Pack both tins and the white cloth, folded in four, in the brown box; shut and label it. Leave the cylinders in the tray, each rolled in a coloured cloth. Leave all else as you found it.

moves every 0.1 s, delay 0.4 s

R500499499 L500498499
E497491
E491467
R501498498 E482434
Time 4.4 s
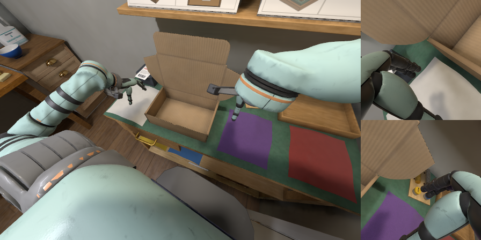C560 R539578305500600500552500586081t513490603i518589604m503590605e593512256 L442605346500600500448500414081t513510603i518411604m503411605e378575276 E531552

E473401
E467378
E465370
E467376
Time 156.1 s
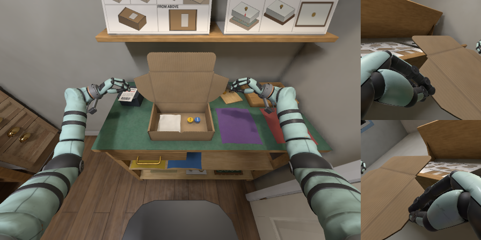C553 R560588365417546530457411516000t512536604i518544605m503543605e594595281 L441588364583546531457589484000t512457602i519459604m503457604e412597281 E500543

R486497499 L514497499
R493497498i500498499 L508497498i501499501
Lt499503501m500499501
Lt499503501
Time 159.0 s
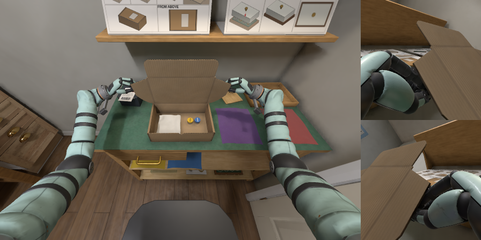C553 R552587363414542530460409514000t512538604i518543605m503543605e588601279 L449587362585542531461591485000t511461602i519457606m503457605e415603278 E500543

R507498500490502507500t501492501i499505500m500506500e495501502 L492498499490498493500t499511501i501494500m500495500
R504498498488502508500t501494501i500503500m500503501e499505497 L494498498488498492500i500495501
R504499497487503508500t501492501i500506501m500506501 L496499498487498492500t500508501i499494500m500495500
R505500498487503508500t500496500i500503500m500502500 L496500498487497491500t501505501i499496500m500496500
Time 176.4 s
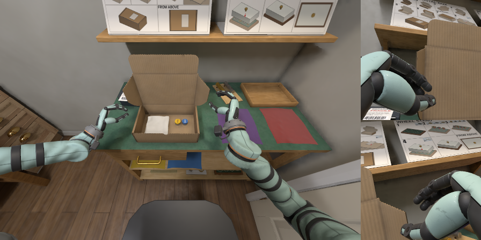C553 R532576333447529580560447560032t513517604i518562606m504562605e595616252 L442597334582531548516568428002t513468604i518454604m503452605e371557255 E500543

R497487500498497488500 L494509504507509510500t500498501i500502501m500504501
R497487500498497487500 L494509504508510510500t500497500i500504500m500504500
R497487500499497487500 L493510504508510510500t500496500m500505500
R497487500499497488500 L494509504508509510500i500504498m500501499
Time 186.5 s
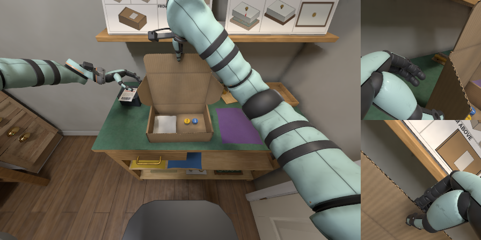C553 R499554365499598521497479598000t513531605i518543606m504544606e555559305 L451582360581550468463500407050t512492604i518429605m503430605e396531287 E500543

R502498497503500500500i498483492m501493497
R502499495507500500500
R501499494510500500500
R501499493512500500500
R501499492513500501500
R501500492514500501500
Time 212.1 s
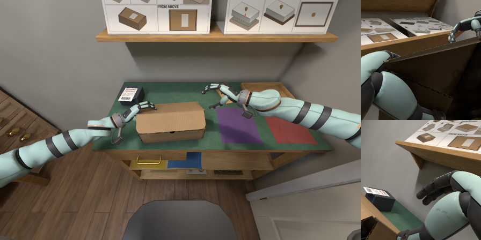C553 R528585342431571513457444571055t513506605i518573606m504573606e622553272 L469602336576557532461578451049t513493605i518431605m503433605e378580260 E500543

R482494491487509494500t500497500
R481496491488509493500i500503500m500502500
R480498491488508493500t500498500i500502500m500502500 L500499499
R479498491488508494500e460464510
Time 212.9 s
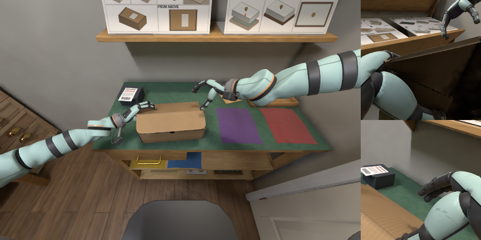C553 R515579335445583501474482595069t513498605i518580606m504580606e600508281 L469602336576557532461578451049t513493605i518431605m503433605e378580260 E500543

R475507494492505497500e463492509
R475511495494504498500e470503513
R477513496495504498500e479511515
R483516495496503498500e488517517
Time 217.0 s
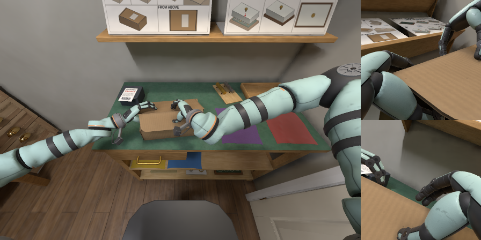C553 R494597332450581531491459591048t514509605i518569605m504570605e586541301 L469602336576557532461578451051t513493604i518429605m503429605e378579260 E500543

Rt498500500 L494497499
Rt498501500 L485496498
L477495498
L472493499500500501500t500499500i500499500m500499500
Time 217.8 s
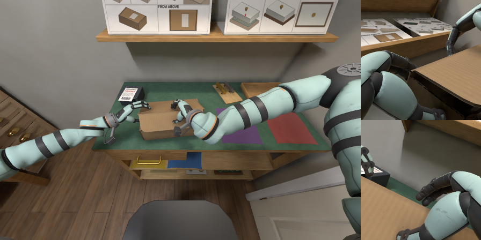C553 R494597332450581531491459591050t513507605i518569605m504570605e586541301 L460600335575558532461578451050t514491604i518429605m503429605e374572257 E500543

L496489518503505514500t499504500i500497500m500497500
L498489519503505515500i500498500m500498500
Rt498503500 L502492519503505515500t499504500i500497500m500497500
Rt498504500 L507495519502505515500
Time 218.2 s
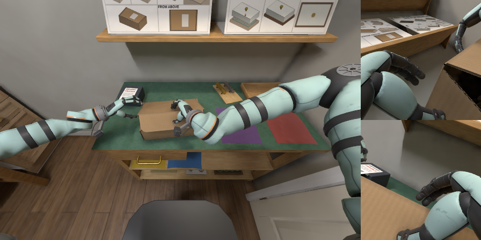C553 R494597332450581531491459591050t513507605i518569605m504570605e586541301 L453597341568567529447573456054t514493604i518427605m503427605e374560262 E500543

L512499518502505515500t500504500i500497500m500497500
L516501518503505515500
L518503519503506515500t500503500i500497500m500497500
L518503519503506516500t500502500
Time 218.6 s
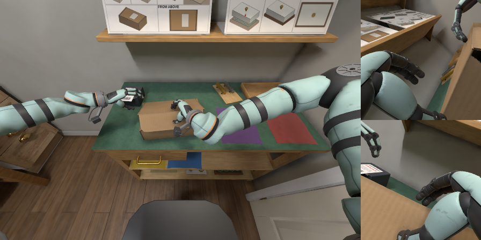C553 R494597332450581531491459591049t513508604i518569605m504570605e586541301 L453595349554579527429561464060t513497605i518424605m503424605e379550271 E500543

L518503518503505516500t500503500i500497500m500497500
Rt498504501 L518503518503505515500
L520504518503505514500t500502500i500498500m500497500
Rm499499500 L522506517503504514500i500498500
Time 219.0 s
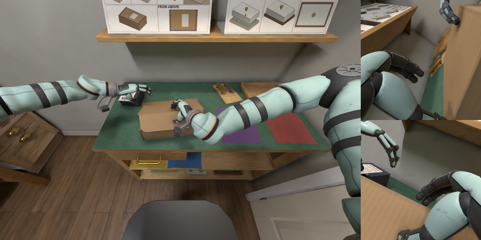C553 R494597332450581531491459591049t513508604i518569605m504570605e586541301 L459597358538589526414544474067t513500605i518421605m503421605e388544283 E500543

Rt498504500 L525507516503504513500t500501500
L527508516503504512500
Rt499502500i500498500m500499500 L528510515503504512500
Rt500505499i500495500m500498500 L528511514503504511500
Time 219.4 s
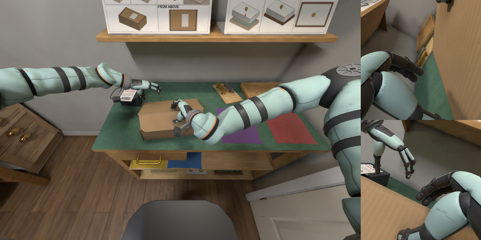C553 R494597332450581531491459591048t513509605i518569605m504570605e586541301 L467601366520594528405525482072t513503604i518418605m503418605e402539293 E500543

L526513513502503510500
Rt500506499i500496500m500497500 L523516512502502508500
Rt500507500i500497500m500495500 L519519509502501505500
Rt500505500 L514521505501501502500
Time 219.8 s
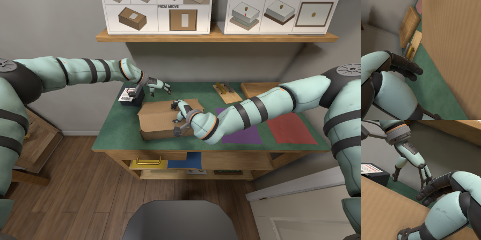C553 R494597332450581531491459591047t513509605i518568605m503570605e586541301 L478605374505595531401508490073t513504604i518418605m503418605e419538301 E500543

Rt499504500i500499500m500496500 L508518501
Rt499503500 L503513499
Rt499502500i500501500 L501506498
hold
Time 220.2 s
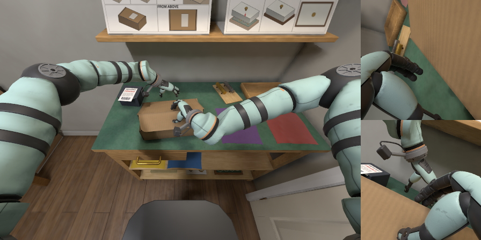C553 R494597332450581531491459591044t513510605i518564605m503569606e585541301 L486614379498595532400500493073t513504604i518418605m503418605e432545305 E500543

Rt499501500m500498500
Ri500501500
Rm500498499
hold
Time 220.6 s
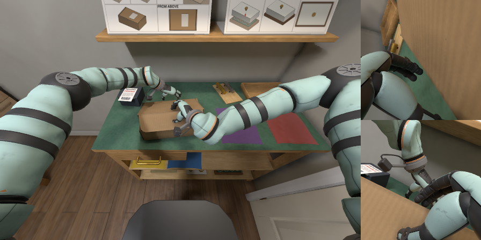C553 R494597332450581531491459591044t513510605i518564605m503568606e586541301 L487618379498595532400500493073t513504604i518418605m503418605e434548305 E500543

L499499498
Rm500499500 L498499498
hold
hold
hold
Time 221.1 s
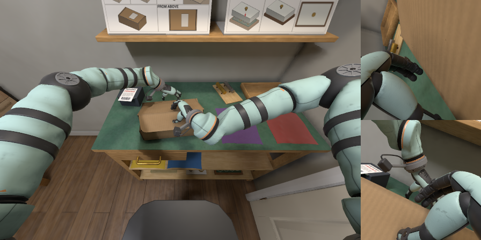C553 R494597332450581531491459591045t513509605i518565605m504568605e585541301 L487618378498595533400500493073t513504604i518418605m503418605e433548305 E500543

L500498497
L500498496
L500498495
L500498494
L500499493
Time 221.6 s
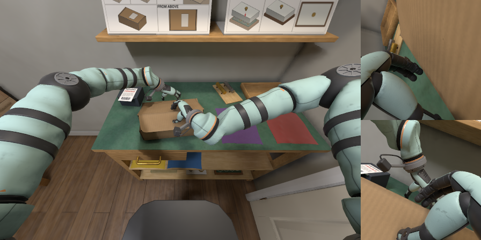C553 R494597332450581531491459591045t513509605i518565605m504568605e585541301 L487618378498595533400500493073t513504604i518418605m503418605e433547305 E500543

L501499493
L501498494
Ri500501500 L501498493
L501498492
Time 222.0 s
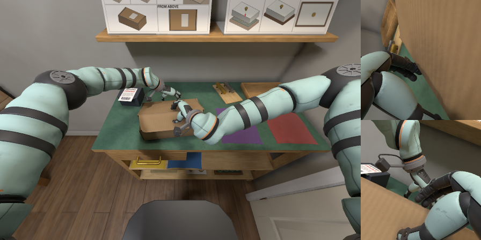C553 R494597332450581531491459591045t513509605i518565605m504568605e586541301 L487618377498594533400500493073t513504604i518418605m503418605e431546305 E500543

Rt499502500i500504500m500502500 L501498491i502499500
Ri500501500m500499500 L501498491i503499500
Rt498502500i500503500m500502500 L500499492
Rt497503500 L500499492
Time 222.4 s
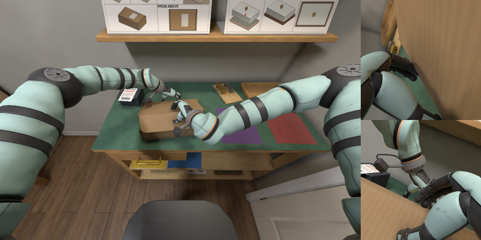C553 R494597331450581531491460591046t514508605i518565605m504567605e586541300 L487618374498595533400500492073t513504604i516418605m503418605e430544304 E500543

Rt497505500 L501498492i504500500
Rt496506499 L501498491
Rt496507499 L501499492i504501500
Rt496508499 L501499493i505501501
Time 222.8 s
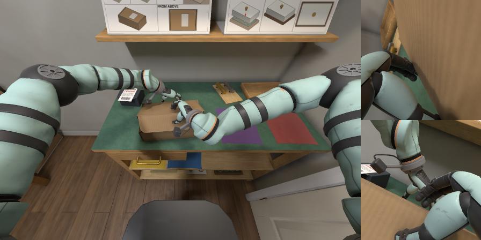C553 R494597331450581531491460591050t515505605i518568605m504568605e585541301 L487618372498594533400500492074t513504604i516416605m503418605e428542304 E500543

Rt495509499 L501498494
Rt495509500
Rt495509500 Li505502500
Rt494509500 Li505502500
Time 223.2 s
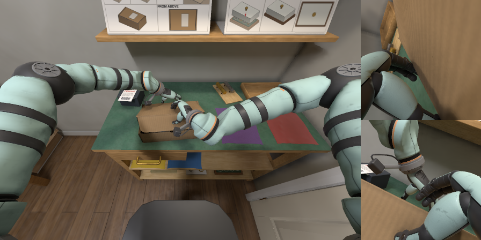C553 R494597331450581531491460591052t515505604i518569605m504569605e586541301 L487618371498594533400500491074t513504604i516417605m503418605e428541304 E500543

Rt494509500
Rt494509499 Li505501500
hold
hold
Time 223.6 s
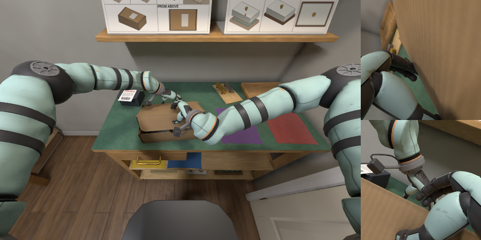C553 R494597331450581531491460591049t514507604i518569605m504569605e585541301 L487618370498595533400500491073t513504604i517417605m503418605e428541304 E500543

Li505500501
Rt494507500
hold
hold
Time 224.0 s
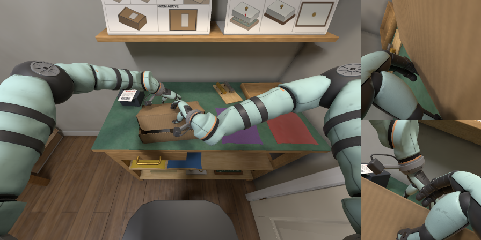C553 R494597331450581531491460591047t513510604i518569605m503569605e586541301 L488618370498595533400500491073t513504604i518418605m503418605e428541304 E500543

R500500501t494507499e502507500
R500502501e504512500
R501503500502500500500i500499500m500499500e504512500 Li504502500
R501503500503500500500e504515499
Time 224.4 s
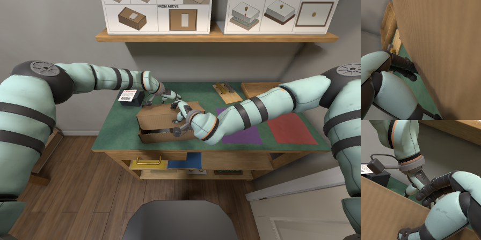C553 R494597331450581531491460591046t513510605i518569605m503569605e585541301 L488618370498595533400500491074t513504604i518416606m503418605e428541304 E500543

R501504500504500500500e504517499 Li504502500
R501505499504500500500e503517499
R501505499504500500500t494504499e503518499
R501504500504500500500e503517498
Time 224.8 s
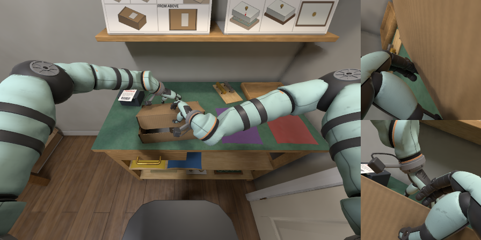C553 R494597331450580532491459591044t513512604i518569605m504569605e587546300 L488617370498595533400500491074t513504604i518417606m503418605e428541304 E500543

R501505500504500500500e503517498
R501505499504500500500e503517497
R501504499505500501500t494504500e503517497
R501504499505500501500e502516497 Li503500500
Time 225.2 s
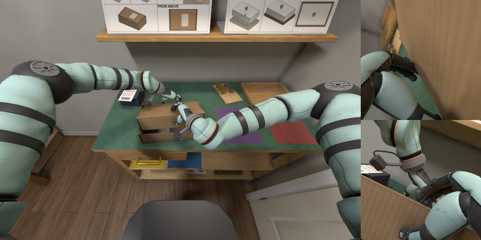C553 R494599331449579535491454589044t513512604i518568605m504568605e588553300 L488617370498595533400500491073t513504604i518418605m503418605e428541304 E500543

R501505499504500500500t495504500e502516497
R500504499504500500500e501514497
R500504499504500500500
R501504499504500500500
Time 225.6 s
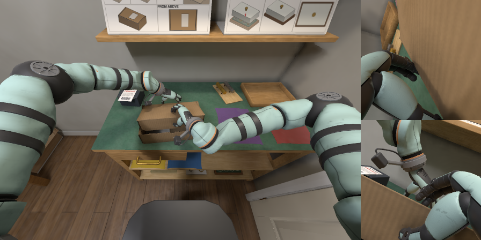C553 R494601330449576539491450586045t512511604i518568605m504568605e589560299 L488618370498595533400500491073t513504604i518418605m503418605e428541304 E500543

R501504499505500500500t497505499
R500504499504500500500
R500504499504500500500 Li503500500
R501503500
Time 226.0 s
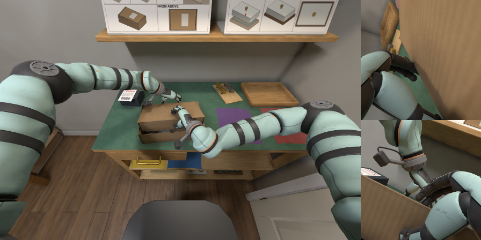C553 R494603330448574543491446583045t511510605i518568605m504568605e590564298 L487618370498595533400500491073t513504604i518418605m503418605e428541304 E500543

R501502500502501500500t498504500 Li503499500
R500501500502501500500
hold
Rt498504500m500499500
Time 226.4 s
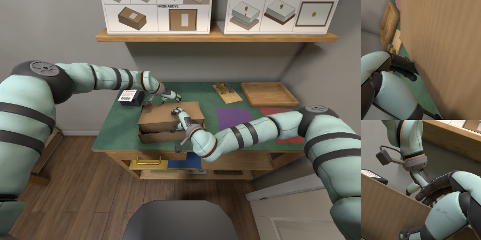C553 R494605329448572547491441581045t511511604i518568605m504569605e590567297 L487618370498595533400500491073t513504604i518418605m503418605e428541304 E500543

hold
Rt498503500
R500499501498500500500
R500498500495500500500
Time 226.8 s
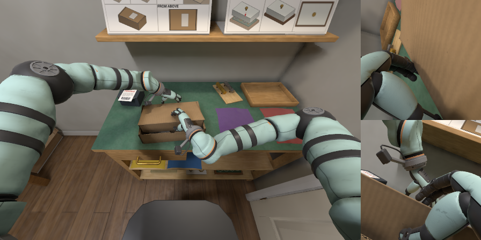C553 R494606329448571548492440580045t512511604i518568605m504569605e589568297 L487618370498595533400500492074t513504604i518417605m503418605e428541304 E500543

R500498499492500499500t499502500i500502500m500501499
R501498499489500499500i500501500e500485503
R501498498488500499500t499501500i500503500m499502500
R500499498488500498500
R500500497488500498500t500501500i500504500m499502500
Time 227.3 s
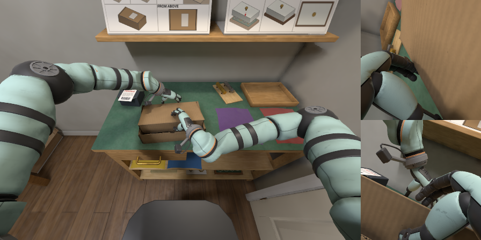C553 R494605329449575542491446584048t512509605i518568605m504570605e590566297 L487618370498595533400500492074t513504604i518417605m503418605e427541304 E500543

R501500497489500499500i500502500m499500500
R501500497490500499500t501498500i500503500m499501500e499487502 Li502501501
R500501496490500499500t501498500i500501500m499499500
R500501496491500499500t501495500i500503500m499501500 L500499497i501501501
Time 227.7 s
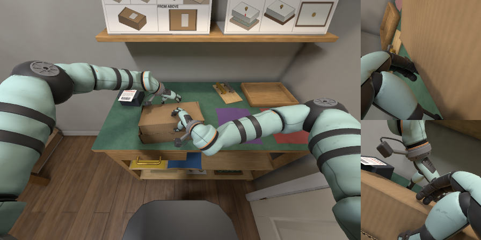C553 R494606327450582528490462592053t511507605i518571605m504574605e590560298 L488618370498595532400500492074t513504604i518417605m503418605e428541304 E500543

R500501496491500499500t501498500i500501500m499499500
R500501497492500499500t501496500i500503500m499501501 Li500502500
R500501497492500499500m499499501
R500502497493500499500t500496500i500503500m500501501
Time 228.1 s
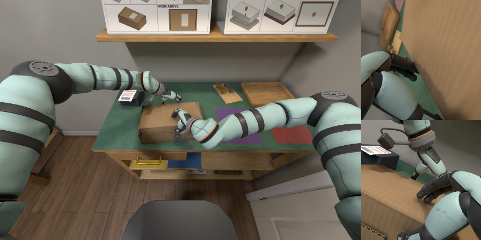C553 R494607326451586516490476597057t512506605i518574605m503577605e590556299 L488618370498595532400501492074t513504604i519416606m503418605e427541304 E500543

R500502497494500500500t500498500m500499500 Li501501500
R500502497495500500500t500498500i500502500m500499500
R500502498495500499500m500499500
R500503498495500499500t500499500m500498500 Li500501500
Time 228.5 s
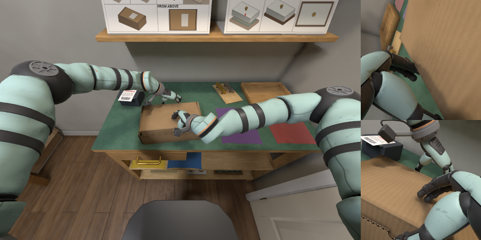C553 R494608325452588506490488599064t513502605i518577605m503580605e590553299 L488618370498595532400500492073t513504604i518418606m503418605e427541304 E500543

R500503498496500500500e497496501
R500502498497500500500m499497500
R500501499497500499500m499498500
Rt500501500i500499500 Li501500500
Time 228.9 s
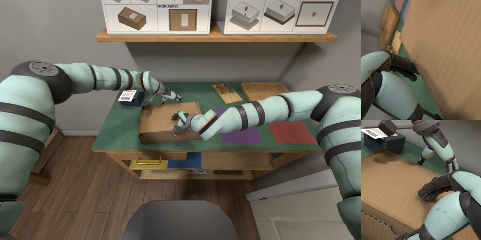C553 R495609324453588500490495599067t513500605i518578605m504581605e589552299 L488618370498595532400501492073t513504604i518418606m503418605e427541304 E500543

R499501499498500500500t500506500i500496500m500498500
Rt501500500i500501500
Rt500499500m500497501 Li501500500
hold
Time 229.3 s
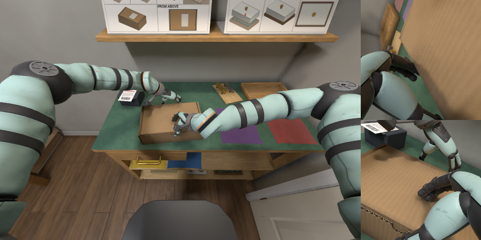C553 R495610324453588496490499599067t512500605i518578605m504581605e589550300 L488618370498595532400500492073t513504604i518418605m503418605e427541304 E500543

Ri500501500m500496501 Li500499500
hold
Rm499496500 L498494500
L495487503501499500500t500499500m500501500
L490478504501498498500i500502500
L485472501502496496500i500501500
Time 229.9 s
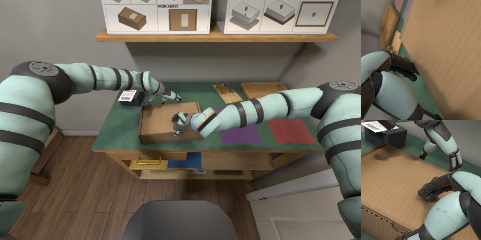C553 R494610324453588496490500599067t513500605i518579606m504580605e589550300 L488618370498595532400500493073t513504604i518418605m503418605e427541304 E500543

L482473497503494495500t500498500
L480479494504492493500t500493501i500503501m501503500
L478485493505491491500t500497500i500503500
L476490491505490490500t500496500m500502500
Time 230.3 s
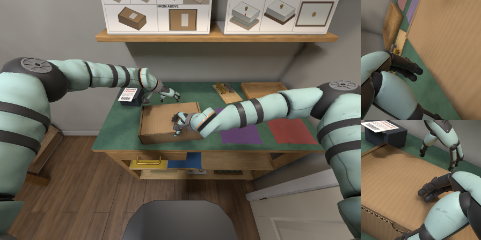C553 R494610324453588495490500599066t513500605i518579606m504579605e588550300 L484611371499594534401503490072t513503604i518418605m503419605e423536302 E500543

L476493490505490490500t500492500i500506500m500503500
L476494490505490490500t500499500i500502500m500503500
L476494490505489490500t500499500m500502500
L477494490505489490500t500493500i500505500m500504500
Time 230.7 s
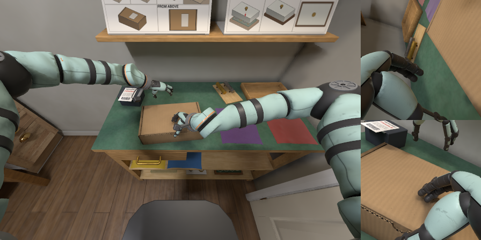C553 R494610324453588495490500599066t513500605i518579606m503579605e589550300 L475603369505591540404515478065t513499605i518421606m504421605e409532296 E500543

L477494489505490490500t500499499i500503499
L477494490505490490500t500495500i500503500
L477496491505489490500t500501500m500502500
Rm500498501 L478498492506489490500i500501500m500501500
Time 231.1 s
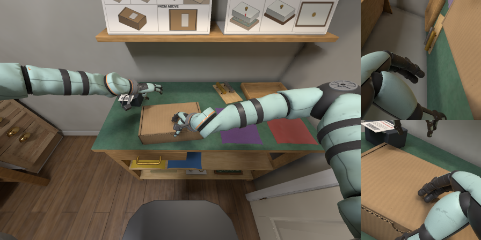C553 R495610324453588495490500599066t513500605i518579606m503579605e589550300 L465601365512587549412532464059t513496605i518424606m504423605e395534287 E500543

L478501492506490490500t500499500
L479503493506490490500t500494500i500504500m500502500
L480505494506489490500t500499500i500502500m500503500e488523484
L480505494506489490500t500497500i500504500m500502500
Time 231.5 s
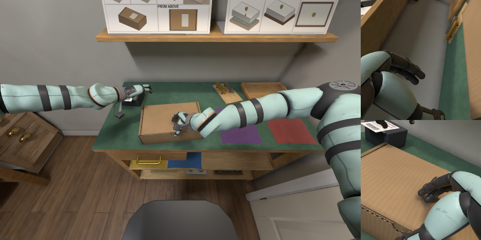C553 R495610324453588495490500599066t513500605i518579606m503579605e589550300 L454599362515580558425547454052t513492605i518427606m504427605e384542278 E500543

L480505494506490490500t500492499i500507500m500504500
L479505494506489490500t500500499i500501500m500501500
Rm500499500 L480506494505489490500t500494499i500504500m500503500
L480506495506489490500t500502500i500501500m500501500
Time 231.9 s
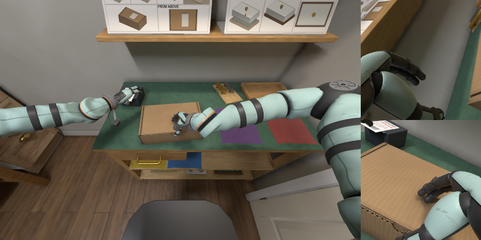C553 R495610324453588496490500599066t513500605i518579606m503578606e589550300 L445601359517573567442562447047t513489605i518430605m504429605e377552269 E500543

L481507496506489490500t500500501i500501500
L482510497506489490500t500496500i500503500m500502500
L483514500506489490500t499500500i500501500m500503500
L485518504505489491500t500498500i500502500m500501500e507525502
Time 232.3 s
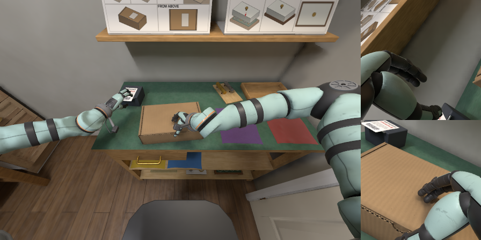C553 R495610324453588495490500599066t513500605i518579606m503578606e589550300 L435603357516564575461574445040t513485604i518434605m504431605e374560262 E500543

R501499499 L488519506505490492500t500502500i500499500m500503500e510526505
Rm500500499 L491518508504492493500t500501500
L494515510503495495500i500499500
L499510511
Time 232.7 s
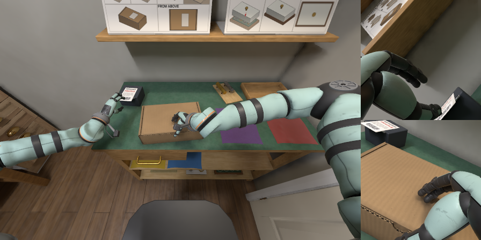C553 R495610324453588495490500599066t513500605i518579606m503578606e589550300 L427609358512555583482583447036t513484604i518437605m504434605e375569260 E500543

Rm500501500 L501504508500499500500
hold
hold
L501498499
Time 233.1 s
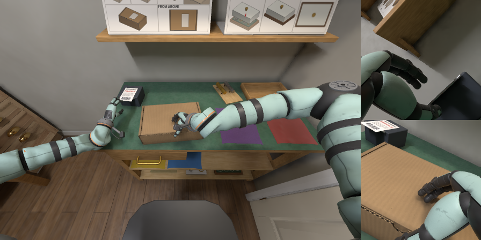C553 R495610324453588495490500599066t513500605i518579606m504578605e589550300 L423617362509550586495587450036t513485604i518436605m504436605e379578263 E500543

hold
hold
L502498500
hold
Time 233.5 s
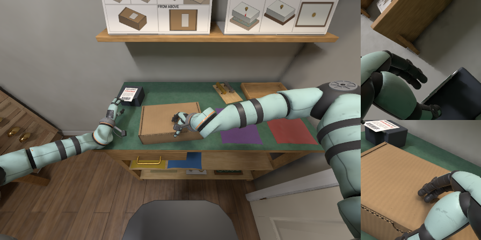C553 R495610324453588495490500599066t513500605i518579606m504579605e589550300 L423618364508550586496587450036t513485604i518436605m504436605e380579263 E500543

hold
hold
hold
R501500499
R501501499
